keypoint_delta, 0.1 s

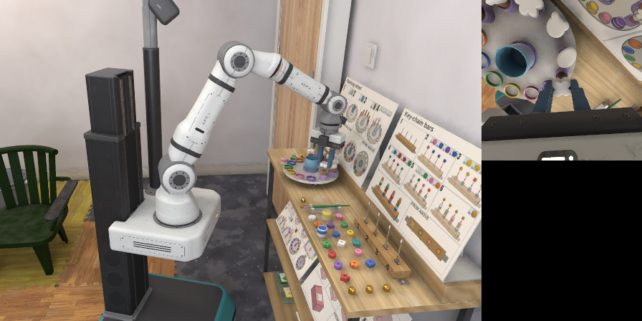R 317 559 1250, -1 100 0, 79 0 -62, 28. Base. Camera 655, 1 41 91, 100 -2 0

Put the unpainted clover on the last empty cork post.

R499504500505501496497500503 B500500500
